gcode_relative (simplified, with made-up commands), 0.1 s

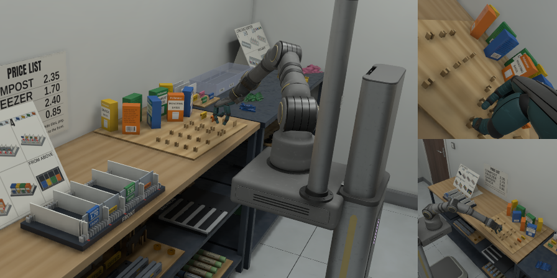R 472 -388 76, 0 0 -100, 100 -4 0, 9, tips 13 23 104, 13 54 105, 5 37 63. Base. Camera -315 1392 757, 40 -84 -36, -89 -45 6

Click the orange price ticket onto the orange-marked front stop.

G91 G1 X0.6 Y-0.7 Z-0.7 A0.0 B0.0 C0.0 S9.0
M100 (base) 10.0 -13.7 -0.1
